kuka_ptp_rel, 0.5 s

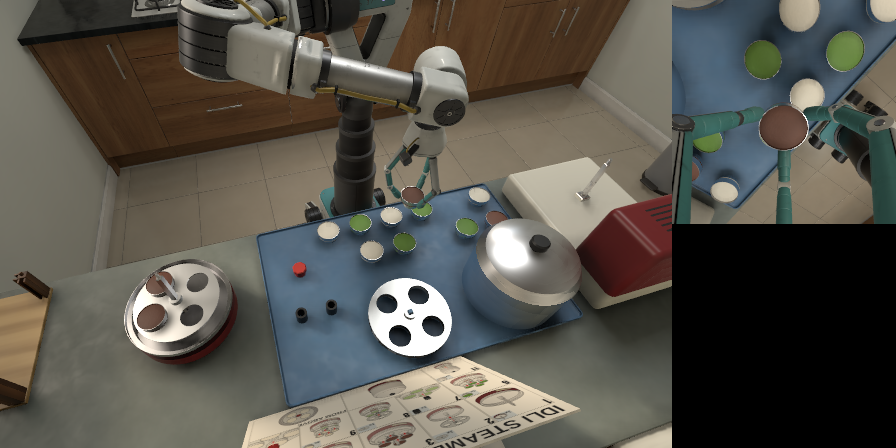R joints 112 34 -112 107 -77 76 65, 456 -61 117, 0 0 -100, -100 -5 0, 48, tips 0 -31 199, 26 15 199, -26 15 199. Torso joints 339. Base. Camera 922 -424 734, -58 22 -79, 36 93 -1

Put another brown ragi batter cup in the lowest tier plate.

PTP_REL {A1 2.59, A2 16.72, A3 -1.99, A4 2.13, A5 -2.49, A6 4.14, A7 -13.08}
GRIP(33.4)
